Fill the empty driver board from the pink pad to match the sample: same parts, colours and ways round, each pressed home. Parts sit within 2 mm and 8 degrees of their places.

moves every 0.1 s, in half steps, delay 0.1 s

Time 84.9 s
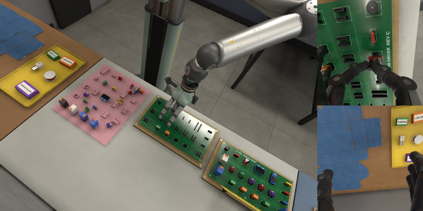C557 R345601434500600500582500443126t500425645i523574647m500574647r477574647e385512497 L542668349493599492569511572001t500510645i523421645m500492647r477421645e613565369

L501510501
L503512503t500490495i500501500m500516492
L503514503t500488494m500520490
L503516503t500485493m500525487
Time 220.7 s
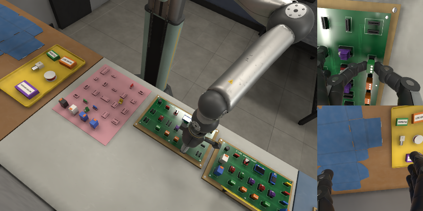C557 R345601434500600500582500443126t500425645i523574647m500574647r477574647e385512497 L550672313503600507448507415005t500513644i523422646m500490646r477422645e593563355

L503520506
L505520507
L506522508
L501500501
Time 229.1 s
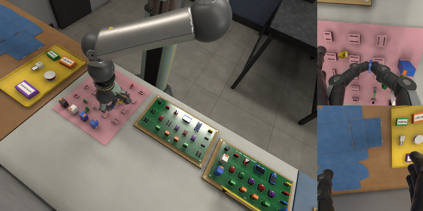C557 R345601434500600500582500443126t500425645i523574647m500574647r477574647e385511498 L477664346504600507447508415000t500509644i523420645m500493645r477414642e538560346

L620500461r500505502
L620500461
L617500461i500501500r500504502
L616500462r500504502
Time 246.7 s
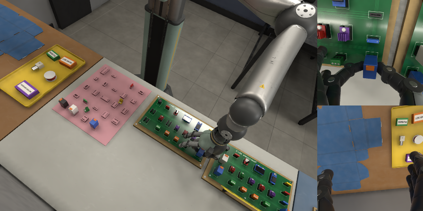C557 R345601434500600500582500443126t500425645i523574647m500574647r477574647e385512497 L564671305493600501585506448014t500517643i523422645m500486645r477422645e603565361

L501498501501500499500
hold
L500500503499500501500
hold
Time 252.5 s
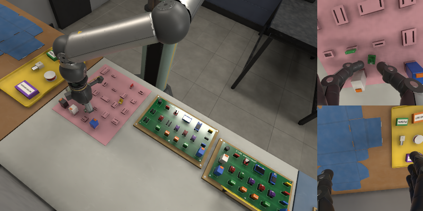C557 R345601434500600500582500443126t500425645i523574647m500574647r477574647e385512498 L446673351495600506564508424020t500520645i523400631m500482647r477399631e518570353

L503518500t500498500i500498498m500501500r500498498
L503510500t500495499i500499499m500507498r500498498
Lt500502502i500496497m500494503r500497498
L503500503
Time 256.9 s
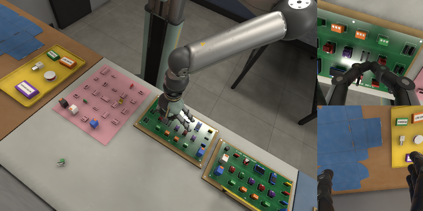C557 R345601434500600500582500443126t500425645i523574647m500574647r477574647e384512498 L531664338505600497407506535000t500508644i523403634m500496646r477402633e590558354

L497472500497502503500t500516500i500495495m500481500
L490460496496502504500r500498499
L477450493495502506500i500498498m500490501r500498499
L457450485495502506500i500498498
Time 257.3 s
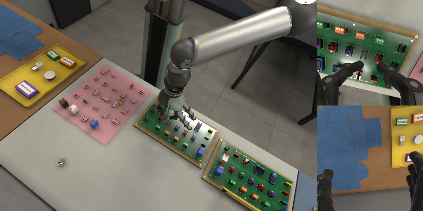C557 R345601434500600500582500443126t500425645i523574647m500574647r477574647e384512498 L529658337502600495407504536025t500522644i523402633m500480646r477398630e593556355

L435454473493504507500
L415466466493504507500t500500501
L398478461493502507500t500499500i500498498e414480470
L392488458495502506500e402484470
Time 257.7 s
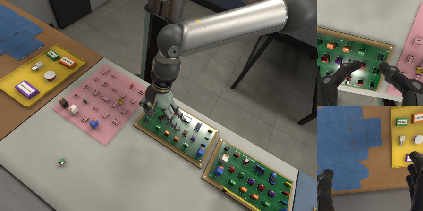C557 R345601434500600500582500443126t500425645i523574647m500574647r477574647e384512497 L513649331497599490408501538029t500524645i523403634m500478647r477397629e585552352

L391494457493504507500e403492476
L392498458493504507500i500496497
L391498457493504507500
L391500457492502509500
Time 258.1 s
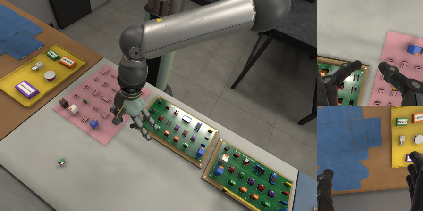C557 R345601434500600500582500443126t500425645i523574647m500574647r477574647e384511498 L488648321492599486409498541028t500524645i523404635m500478647r477397629e564550347

L389500455492502509500i500496496
L391504457492502509500i500496496
L391512457492502509500
L399524459492504506500
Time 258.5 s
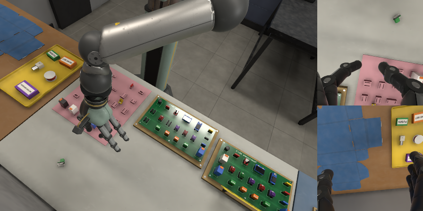C557 R345601434500600500582500443126t500425645i523574647m500574647r477574647e384511498 L464649311486597482409495542028t500524645i523401633m500478647r477397629e543552346

L408536462492504506500
L428550469490502508500
L449560478492502509500
L471558487493502507500
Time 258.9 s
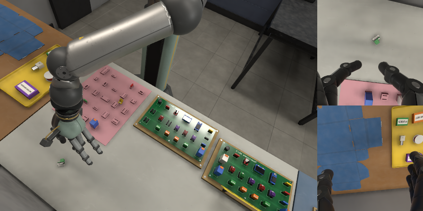C557 R345601434500600500582500443126t500425645i523574647m500574647r477574647e384511498 L446656304482596478411494545028t500524645i523401633m500478647r477397629e522561350

L488550492493502507500
L500536497
L506524500
L501510501
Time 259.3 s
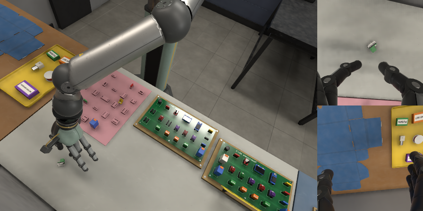C557 R345601434500600500582500443126t500425645i523574647m500574647r477574647e384511498 L441667301478594475412492546028t500524645i523401633m500478647r477397629e518569353

L504504501
L504500501
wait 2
Lt500503502m500497501
Lt500517505m500484504
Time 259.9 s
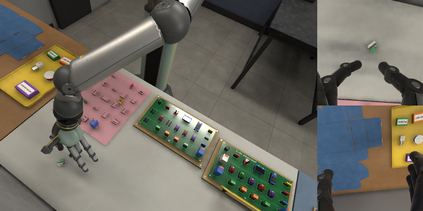C557 R345601434500600500582500443126t500425645i523574647m500574647r477574647e384511498 L441669301478594474412492546028t500524645i523401633m500478647r477397629e518570353

Lt500533505m500465504
Lt500545500m500458500
Lt500538497m500463496
Lt500524495
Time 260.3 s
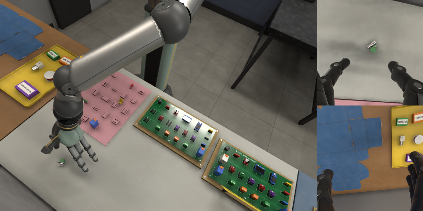C557 R345601434500600500582500443126t500425645i523574647m500574647r477574647e384511498 L441669301478594474412492546069t500542650i523401633m500456652r477397629e518570353

Lt500514496m500489497
hold
Lt500504498m500499499
L503494503500492503500t500498499m500504500
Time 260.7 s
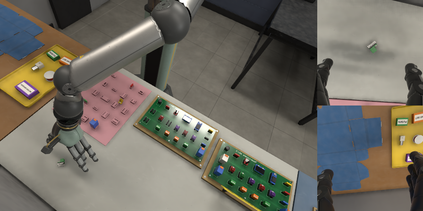C557 R345601434500600500582500443126t500425645i523574647m500574647r477574647e384511498 L441669301478594474412492546126t500574646i523401633m500427647r477397629e518570353

L503488506503478506500t500494500m500507500
L503484506508466510500t500491500m500510500
L503482506509458511500t500489500m500510500
L505480507510452512500t500491499m500511499
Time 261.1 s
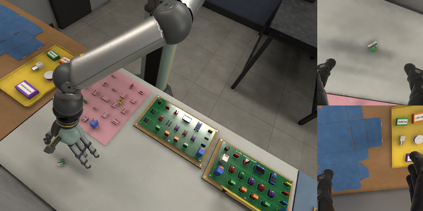C557 R345601434500600500582500443126t500425645i523574647m500574647r477574647e384511498 L441667302478594473406487532118t500569646i523401633m500434647r477397629e519570352

L505478507511448515500t500492499m500511499
L504478504511444515500t500494500m500511500
L503478506512440516500t500494500m500511500
L503478506511436518500t500493500m500511498
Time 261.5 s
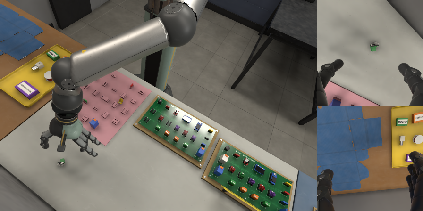C557 R345601434500600500582500443126t500425645i523574647m500574647r477574647e384511498 L441663303478594473403476493094t500559645i523401633m500447646r477397629e522570351

L503480506511432518500t500492500m500512493
L502482507511430518500t500491499m500511488
L502484507509428519500t500491499m500511486
L502486507509424522500t500491496m500510490
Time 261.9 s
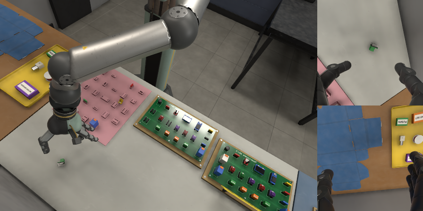C557 R345601434500600500582500443126t500425645i523574647m500574647r477574647e384511498 L441659304480593470419467451075t500553645i523401633m500460642r477397629e523572351

L502488504508422524500t500491493m500510495
L500490503505424524500t500491490m500510499
L499494504504424522500t500490488m500511500
L497496503504422525500t500490490m500505500
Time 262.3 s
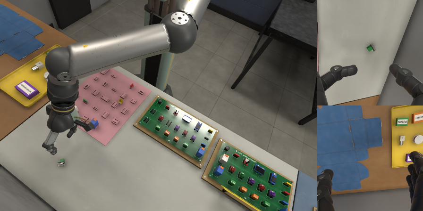C557 R345601434500600500582500443126t500425645i523574647m500574647r477574647e384511498 L441657305482592466465462414052t500542641i523401633m500473631r477397629e523576351

L499500501503422527500t500491493m500505500e479516511
L499504499500424527500t500492497
L497506500497424527500t500493500m500502500
L497508500496426529500t500494501
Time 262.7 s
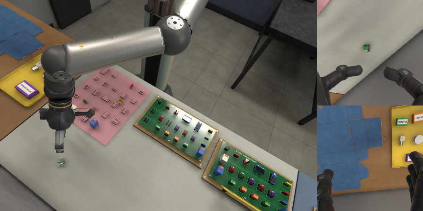C557 R345601434500600500582500443126t500425645i523574647m500574647r477574647e384512498 L440657305488590458532464413031t500529628i523401633m500481631r477397629e520580353

L497510497494430530500t500494501
L498514496491434530500t500495500
L497518494491434530500t500498500
L496518496491440530500t500499498i500497497m500504498r500501501
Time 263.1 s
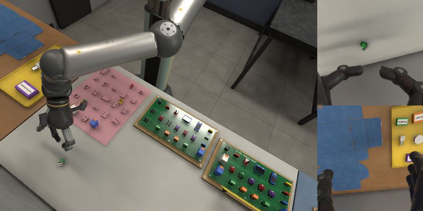C557 R345601434500600500582500443126t500425645i523574647m500574647r477574647e384511498 L439660304493586449579474445024t500523630i523401633m500482631r477397629e517586357

L495518493490442529500t500499500i500496496m500500499r500501500
L495520493488448527500t500499499m500501499
L497522492487454526500t500498500i500498498m500498501r500499499
L498524493488458525500r500496496
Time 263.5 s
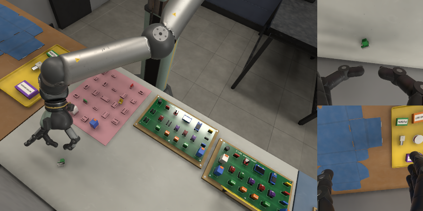C557 R345601434500600500582500443126t500425645i523574647m500574647r477574647e384511498 L437664302499581442598491485021t500522629i523402633m500483630r477400631e512591361

L497522492490464523500r500496496
L497522492491472519500i500494495
L498522490492480515500i500494495r500496496
L497522492496490507500r500496496
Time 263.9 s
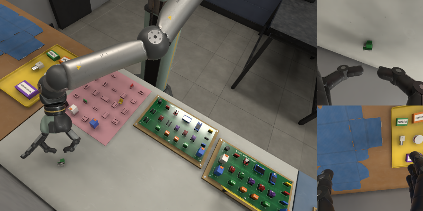C557 R345601434500600500582500443126t500425645i523574647m500574647r477574647e384511498 L436669300503578437599506512021t500520629i523403634m500482631r477400632e510596365

L500520492r500496496
L500516492
L501514493
L501508496499500501500
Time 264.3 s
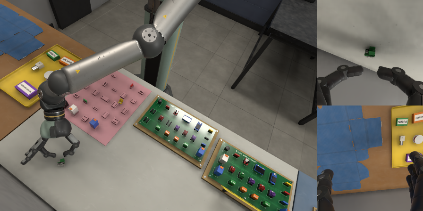C557 R345601434500600500582500443126t500425645i523574647m500574647r477574647e384511498 L435674297504576435598510518021t500520629i523398630m500482631r477400632e506597367

hold
hold
hold
hold
hold
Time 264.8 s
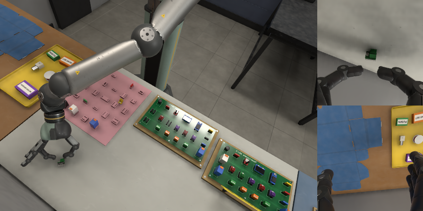C557 R345601434500600500582500443126t500425645i523574647m500574647r477574647e384511498 L434676296504576435598511518021t500520629i523398629m500482631r477401632e505597368

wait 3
L503498503
L503502503500496500500
L500506503501494501500
L500508503501494501500
L503508503
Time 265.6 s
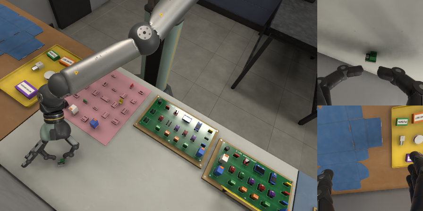C557 R345601434500600500582500443126t500425645i523574647m500574647r477574647e384511498 L434677296505576435597511521021t500520629i523398629m500482631r477401632e503597370

L506510503499496501500
L504510501
L503508503500498500500
L506508503500498500500
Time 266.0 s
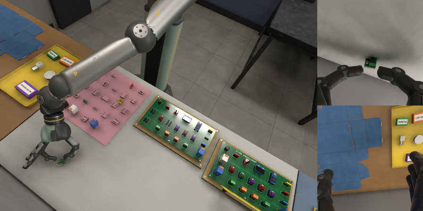C557 R345601434500600500582500443126t500425645i523574647m500574647r477574647e384511498 L434680296506576435597512523021t500520629i523398629m500482631r477401632e500598372

L504508504
L506508503e481498518
L506506503
hold
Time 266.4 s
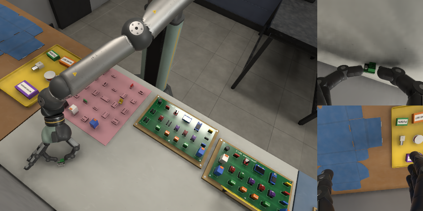C557 R345601434500600500582500443126t500425645i523574647m500574647r477574647e384511498 L434682296507576435596512524021t500520629i523398629m500482631r477401632e498598375

hold
hold
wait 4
L506496505
hold
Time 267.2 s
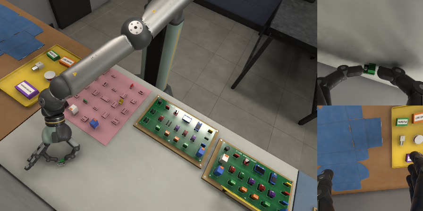C557 R345601434500600500582500443126t500425645i523574647m500574647r477574647e384511498 L434682296507576435596512524021t500520629i523398629m500482631r477401632e497598376

L506496503
hold
Lt500499500m500501500r500497497
Lt500495500m500505500
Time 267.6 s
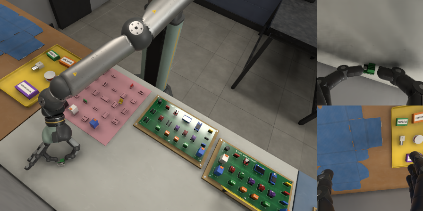C557 R345601434500600500582500443126t500425645i523574647m500574647r477574647e384511498 L434682297507576435596512524021t500520629i523398629m500482631r477401632e497598375

hold
Lm500505500
Lt500496500m500505500r500496496
Lm500505500
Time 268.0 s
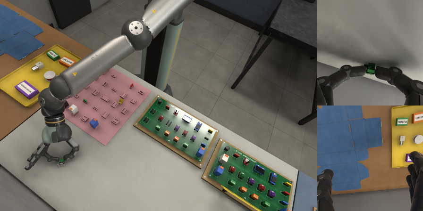C557 R345601434500600500582500443126t500425645i523574647m500574647r477574647e384511498 L434682297507576435596512524012t500516629i523398629m500487631r477402633e497598375

Lt500497500m500505500
Lt500501500m500501500
Lt500498498i500501501m500504497r500497497
Lt500496496i500504503m500509494r500499500
Lt500493495i500507506m500511492r500503502
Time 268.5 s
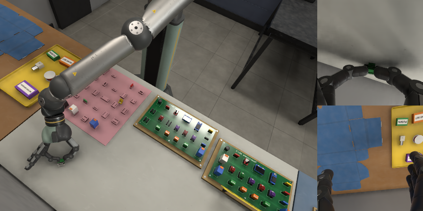C557 R345601434500600500582500443126t500425645i523574647m500574647r477574647e384511498 L434682297507576435596512524007t500515629i523398630m500490630r477402633e497598375

Lt500494496i500507505m500510494r500505504
Lt500492496i500506505m500511494r500506505
Lt500494497i500506505m500509496r500507505
Lt500493496i500507505m500510495
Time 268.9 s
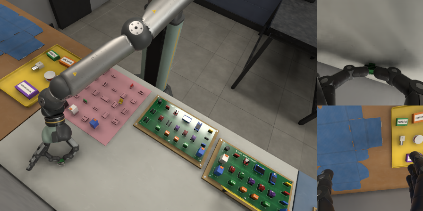C557 R345601434500600500582500443126t500425645i523574647m500574647r477574647e384511498 L434682297507576435596512524006t500514629i523404635m500491630r477406636e497598375

Lm500511494
Lt500492496r500504502
L507494504i500507504r500504502
L507490504r500504502
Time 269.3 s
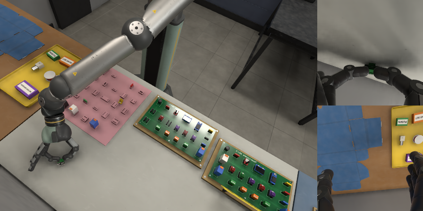C557 R345601434500600500582500443126t500425645i523574647m500574647r477574647e384511498 L434682297507576435596512524006t500514629i523407637m500491630r477412640e498598375

L506488503t500492495i500507504r500505502
L507484501i500507504m500512494r500505502
L506478503i500507504r500505502
L504476501t500493496i500507504m500510495r500504502
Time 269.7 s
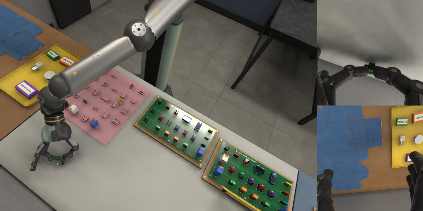C557 R345601434500600500582500443126t500425645i523574647m500574647r477574647e384511498 L434680297507576435596512524006t500514629i523414641m500491630r477418643e499597373

L503478503t500495497i500506503m500506497r500504502
L504486501t500496498m500505498r500502501
Li500501500r500499500
hold
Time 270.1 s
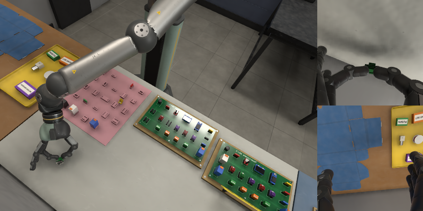C557 R345601434500600500582500443126t500425645i523574647m500574647r477574647e384511498 L434677297507576435596512524006t500514629i523421645m500491631r477422645e501596371

Lm500506497r500498499
Li500494497r500495497
Li500492496r500492496
Li500492496r500492496
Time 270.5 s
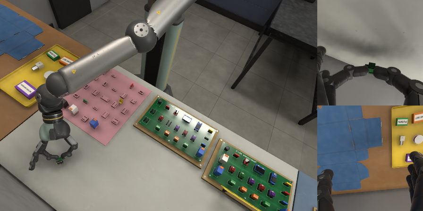C557 R345601434500600500582500443126t500425645i523574647m500574647r477574647e384511498 L434677297507576435596512524006t500514629i523418643m500490631r477419643e501596371

Li500492495r500492495
Li500492495r500492495
Li500493495r500493495
Li500493495r500493495
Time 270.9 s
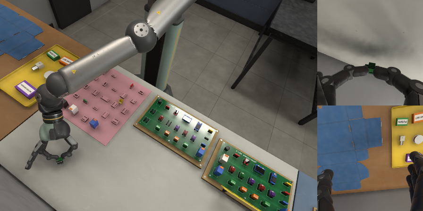C557 R345601434500600500582500443126t500425645i523574647m500574647r477574647e384511498 L434677297507576435596512524006t500514629i523410639m500490631r477410639e501596371

Li500493495r500493495
hold
hold
L509488505503500503500
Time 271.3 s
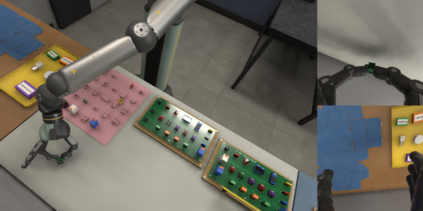C557 R345601434500600500582500443126t500425645i523574647m500574647r477574647e384511498 L434677297507576435596512524006t500514629i523401632m500490631r477400632e501596371

L514480505506500505500
L520474505510498509500
L523472507516496515500
L527470509522496520500
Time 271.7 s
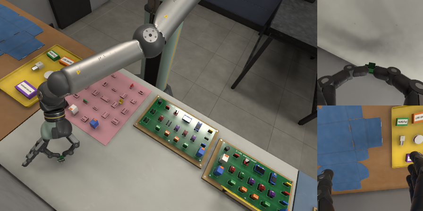C557 R345601434500600500582500443126t500425645i523574647m500574647r477574647e384511498 L436674298504579439596514525006t500514629i523401632m500490631r477400632e507596367

L530468511527496524500
L533468511528496526500e557500471
L536472514532496527500e556500475
L539474517535494527500e556504481
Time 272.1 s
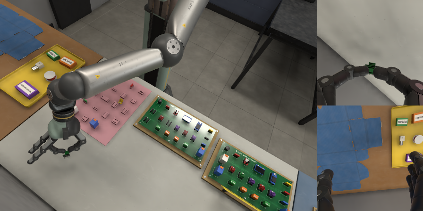C557 R345601434500600500582500443126t500425645i523574647m500574647r477574647e384511498 L442667300489589456591527532006t500514629i523401632m500491631r477400632e521597359

L543476521538494529500e555508485
L545480522541494529500e558510490
L546484523541492529500e552510493
L546490526544492529500e549506494
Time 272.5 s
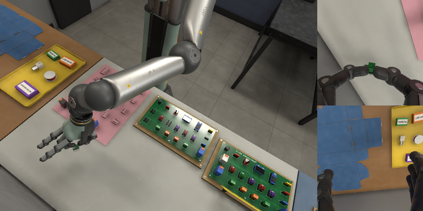C557 R345601434500600500582500443126t500425645i523574647m500574647r477574647e384511498 L451662305471594482582534545005t500514629i523401632m500491631r477400632e535600356

L545494531545494528500e549498491
L545498531545494528500e549492491
L544502529545494528500e543490491
L542506528546494526500e532488494
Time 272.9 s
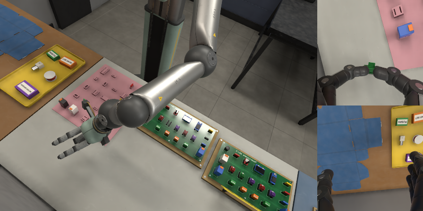C557 R345601434500600500582500443126t500425645i523574647m500574647r477574647e384512498 L460661312453588509573533560005t500514629i523401632m500491631r477400632e547600354

L539510528545496525500e517488494
L534516528544498524500e498486493
L528520526541498521500e480482492
L522516517532498516500e463478493
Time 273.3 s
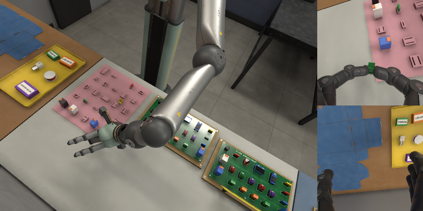C557 R345601434500600500582500443126t500425645i523574647m500574647r477574647e384512498 L467664318438570534566524572005t500514629i523401632m500491631r477400632e553598353

L515512514523498510500e449478494
L509516519522500509500e430476496
L508514515519498509500e431478499
L509510508517498508500e458486502
